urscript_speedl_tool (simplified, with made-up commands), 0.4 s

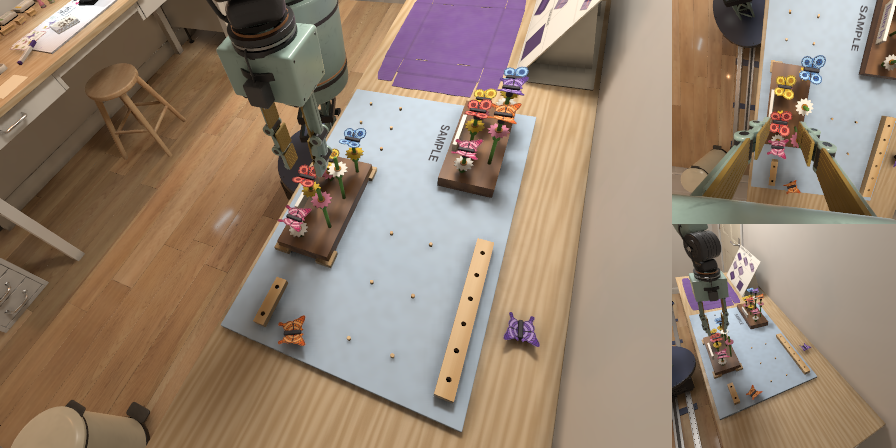R -138 507 479, 0 100 0, 91 0 -40, 54. Base. Camera 1531, -13 83 54, 99 15 0

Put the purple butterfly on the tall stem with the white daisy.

speedl(in_tool([-0.051, 0.213, -0.009, 0.00, 0.00, -0.06]), a=5)
rq_move(176)
set_base([0.000, 0.000, 0.000])
